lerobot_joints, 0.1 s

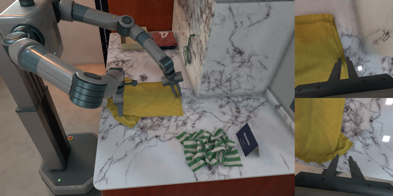R joints 93 46 -124 128 72 -59 84, 449 -213 106, 0 9 -100, 1 -100 -9, 39. L joints 77 -1 -114 47 76 -51 -35, 809 -3 24, 36 0 -93, 93 -9 36, 20. Torso joints 885. Base. Camera 551 -1078 959, 4 75 -66, 100 -6 -1
{"right_j1.pos": 93.5, "right_j2.pos": 46.2, "right_j3.pos": -123.5, "right_j4.pos": 127.6, "right_j5.pos": 72.3, "right_j6.pos": -59.2, "right_j7.pos": 84.3, "right_grip.pos": 30, "left_j1.pos": 77.3, "left_j2.pos": -0.8, "left_j3.pos": -114.0, "left_j4.pos": 46.7, "left_j5.pos": 76.5, "left_j6.pos": -51.4, "left_j7.pos": -35.2, "left_grip.pos": 16, "t1.pos": 884.6, "forward.pos": 0.0, "left.pos": 0.0, "turn_left.pos": 0.0}

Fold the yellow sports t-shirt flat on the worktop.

{"right_j1.pos": 93.6, "right_j2.pos": 46.3, "right_j3.pos": -123.5, "right_j4.pos": 127.8, "right_j5.pos": 72.3, "right_j6.pos": -59.3, "right_j7.pos": 84.4, "right_grip.pos": 30, "left_j1.pos": 80.8, "left_j2.pos": -0.9, "left_j3.pos": -116.1, "left_j4.pos": 50.9, "left_j5.pos": 77.9, "left_j6.pos": -52.6, "left_j7.pos": -42.3, "left_grip.pos": 16, "t1.pos": 884.0, "forward.pos": 0.2, "left.pos": 0.0, "turn_left.pos": 0.0}
